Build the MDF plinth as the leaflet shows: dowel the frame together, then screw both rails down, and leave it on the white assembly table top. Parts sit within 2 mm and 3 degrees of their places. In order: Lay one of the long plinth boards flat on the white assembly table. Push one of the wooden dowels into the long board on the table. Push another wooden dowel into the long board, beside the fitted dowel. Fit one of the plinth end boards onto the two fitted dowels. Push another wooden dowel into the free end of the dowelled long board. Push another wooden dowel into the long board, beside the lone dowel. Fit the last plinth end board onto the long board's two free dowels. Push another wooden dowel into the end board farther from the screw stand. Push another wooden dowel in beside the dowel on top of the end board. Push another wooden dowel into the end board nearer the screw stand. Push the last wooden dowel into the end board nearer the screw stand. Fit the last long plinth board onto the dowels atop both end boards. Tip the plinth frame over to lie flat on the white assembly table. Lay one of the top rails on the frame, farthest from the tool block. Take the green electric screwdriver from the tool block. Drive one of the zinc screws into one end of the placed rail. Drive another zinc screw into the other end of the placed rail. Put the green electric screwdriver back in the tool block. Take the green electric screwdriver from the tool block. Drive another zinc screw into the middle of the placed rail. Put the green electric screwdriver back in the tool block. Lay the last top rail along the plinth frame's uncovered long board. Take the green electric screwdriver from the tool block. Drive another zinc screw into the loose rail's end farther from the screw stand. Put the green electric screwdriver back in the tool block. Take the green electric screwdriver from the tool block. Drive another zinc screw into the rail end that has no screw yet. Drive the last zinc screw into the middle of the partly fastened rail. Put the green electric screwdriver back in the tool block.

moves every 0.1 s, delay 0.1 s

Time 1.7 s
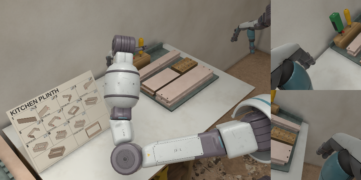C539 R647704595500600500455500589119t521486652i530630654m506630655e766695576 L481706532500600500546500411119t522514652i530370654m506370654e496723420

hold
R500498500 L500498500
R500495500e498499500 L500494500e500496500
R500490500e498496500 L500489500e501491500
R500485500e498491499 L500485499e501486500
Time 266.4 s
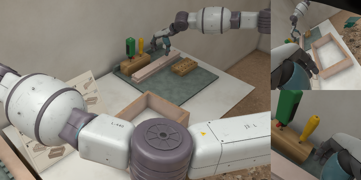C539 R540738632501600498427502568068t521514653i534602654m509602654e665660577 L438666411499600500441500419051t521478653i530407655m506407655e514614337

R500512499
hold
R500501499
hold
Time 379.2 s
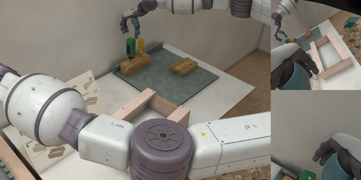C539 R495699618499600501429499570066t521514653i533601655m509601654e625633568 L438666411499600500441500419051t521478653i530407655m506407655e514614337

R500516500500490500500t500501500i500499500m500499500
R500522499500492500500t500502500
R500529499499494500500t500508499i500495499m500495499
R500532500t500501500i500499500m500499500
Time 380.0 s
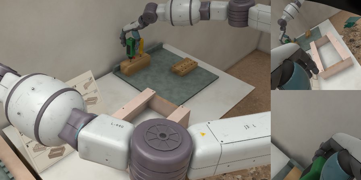C539 R495721618500600500418500557055t521522653i533597655m509597654e623644565 L438666411499600500441500419051t521478653i530407655m506407655e514614337

R500518500t500499500
R500508501
hold
hold
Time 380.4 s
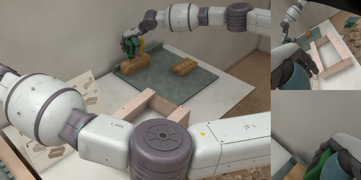C539 R495729618500600500418500557058t521519653i533597655m509597655e621649563 L438666411499600500441500419051t521478653i530407655m506407655e514614337

R500500499
Rt500502500i500498500m500498500
Rt500505500i500494500m500494500
hold
Rt500505500i500494500m500494500
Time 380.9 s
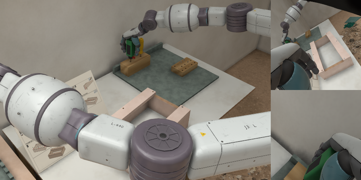C539 R495729617500600500418500557055t521520653i533595655m509595655e621649563 L438666411499600500441500419051t521478653i530407655m506407655e514614337

Rt500504500i500493500m500494500
Rt500504500i500493500m500494500
Rt500504500i500497500m501494500
Rt500505500i500499500m500499500
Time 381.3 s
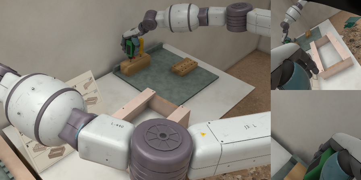C539 R495729618500600500418499557042t522526653i533588655m509588655e621649563 L438666411499600500441500419051t521478653i530407655m506407655e514614337

Rt500501499i500496499m500498499
Rt501515497i499489498m499491497
Rt503531491i498481495m499483494
Rt504542485i497476492m499478491
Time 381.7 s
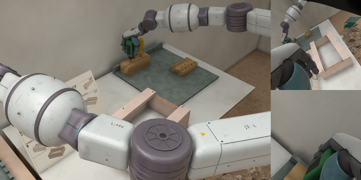C539 R495729618500600500418499557038t522528653i534586655m509586655e621649563 L438666411499600500441500419051t521478653i530407655m506407655e514614337

hold
Rt504542485i498476493
hold
hold
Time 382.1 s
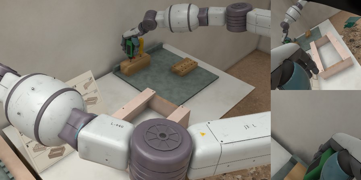C539 R494729618500600500418499557035t521529653i533585655m509585654e621649563 L438666411499600500441500419051t521478653i530407655m506407655e514614337

hold
R501492500
R501482500
R500469500
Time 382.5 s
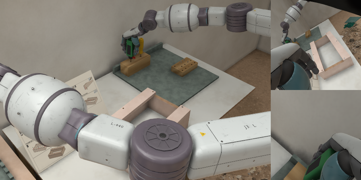C539 R495729617500600500418500557035t521529653i535585655m509585654e621648564 L438666411500600500441500419051t521478653i530407655m506407655e514614337

R500462500e505479507
R500457500e505477507
R503458499500499500500e510479509
R521466498500496500500e530483519
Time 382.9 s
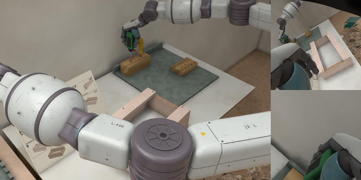C539 R495713618500600501418499557035t521529653i535584655m509585654e624641567 L438666411499600500441500419051t521478653i530407655m506407655e514614337

R541477497500494500500t506542484e551487527
R553485497499494500500e560491528
R556489498499494500500e560494523
R556493502499494499500e558496519
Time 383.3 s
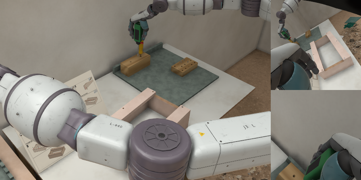C539 R509702616500600501414499552035t521529653i535585655m509585654e643634576 L438666411500600501441500419051t521478653i530407655m506407655e514614337

R555494505499494499500e556496514
R554499509498494499500e553497510
R553498515498494500500e549497508
R553501519499494499500e546499505
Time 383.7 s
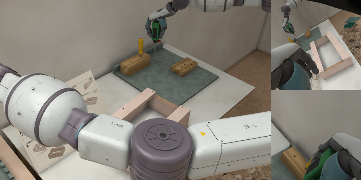C539 R533700617500600501410499544035t522529653i535585655m509585654e668633582 L438666411499600501441500419051t521478653i530407655m506407655e514614337

R553504521499494499500e544500503
R552504520499493500500e544499501
R552509517499493500500e542501499
R548516513499494500500e538502497
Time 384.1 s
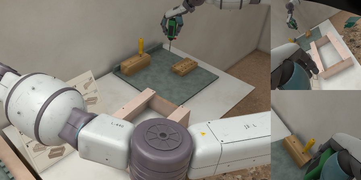C539 R556702625500600501406500535035t522529653i535585655m509585654e688632583 L438666412499600501441500419051t521478653i530407655m506407655e514614337

R539519509499495500500
R523522504
R508521501
R500511500500499500500
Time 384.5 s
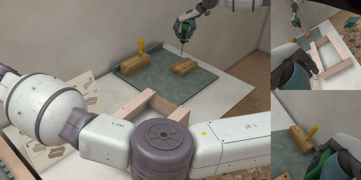C539 R572710629500600500404500528035t522529653i535585655m509585654e701634582 L439666411499600500441500419051t521478653i530407655m506407655e514614337

Rt506542485i496476492m499479492
R500498500
hold
hold
